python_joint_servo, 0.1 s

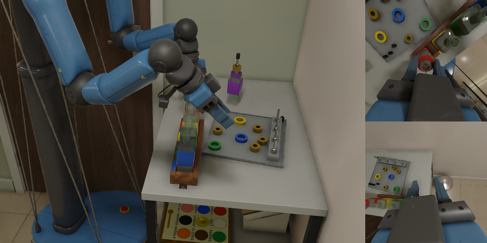R joints 14 16 113 25 -93 -30, 609 -247 291, 60 29 -74, 44 -90 0, 42. L joints -22 -1 117 5 -102 -16, 434 57 155, 20 -16 -97, -63 -78 0, 40. Torso joints 825. Base. Camera 771 -1067 807, -26 80 -54, 94 33 2
right.servo_j([0.240, 0.274, 1.964, 0.442, -1.628, -0.527])
right.gripper.move(0.042)
left.servo_j([-0.377, -0.019, 2.041, 0.080, -1.772, -0.280])
left.gripper.move(0.040)
torso.move(0.825)
base.move(0.000, 0.000, 0.000)

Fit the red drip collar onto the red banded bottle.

left.servo_j([-0.377, -0.023, 2.028, 0.080, -1.755, -0.282])
left.gripper.move(0.055)
